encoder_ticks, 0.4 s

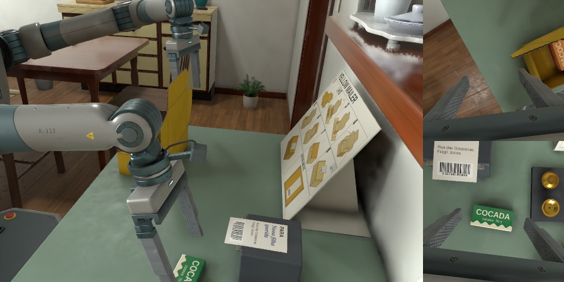R joints 97 33 -92 38 89 -78 12, 865 -451 61, 30 -3 -95, -11 -99 0, 126. L joints 106 27 -90 73 97 -97 28, 732 180 156, 11 0 -99, -33 -94 -3, 100. Torso joints 498. Base. Camera 975 -923 541, -13 88 -45, 99 16 4
3153,2420,996,2486,3061,1161,2188,126,3256,2351,1029,2878,3150,945,2362,100,498,0,0,2048

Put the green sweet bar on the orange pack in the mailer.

3112,2429,1001,2510,3042,1196,2227,126,3256,2351,1029,2879,3150,945,2362,100,498,0,0,2048
